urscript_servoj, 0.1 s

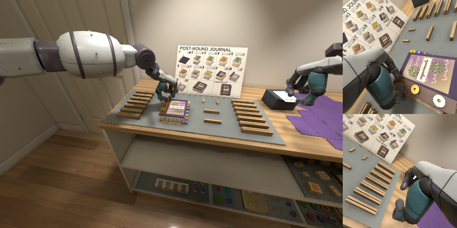R joints 151 70 -101 114 -104 71 -133, 741 -351 172, 0 0 -100, 100 -1 0, 16, tips 24 33 133, 26 84 136, 9 54 93. L joints 141 45 -106 95 94 -49 8, 844 147 58, -3 5 -100, -75 66 5, 4, tips 24 -40 133, 27 -73 136, 9 -56 78. Torso joints 271. Base. Camera 266 16 413, 78 15 -61, 18 -98 0
servoj([2.6286, 1.2182, -1.7674, 1.9824, -1.8211, 1.2352, -2.3235]) # right
rq_move(221) # right
set_thumb([0.024, 0.033, 0.133]) # right
set_index([0.026, 0.084, 0.136]) # right
set_middle([0.009, 0.054, 0.093]) # right
servoj([2.4536, 0.7896, -1.8587, 1.6505, 1.6376, -0.8581, 0.1418]) # left
rq_move(246) # left
set_thumb([0.024, -0.040, 0.133]) # left
set_index([0.027, -0.073, 0.136]) # left
set_middle([0.009, -0.056, 0.078]) # left
set_torso([0.271])
set_base([0.000, 0.000, 0.0000])

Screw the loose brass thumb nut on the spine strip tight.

servoj([2.6267, 1.2177, -1.7690, 1.9823, -1.8224, 1.2338, -2.3227]) # right
servoj([2.3073, 0.7834, -1.6600, 1.5456, 1.8172, -0.9787, -0.3235]) # left
rq_move(255) # left
set_thumb([0.024, -0.046, 0.131]) # left
set_index([0.028, -0.066, 0.132]) # left
set_torso([0.272])
set_base([0.000, 0.000, 0.0003])
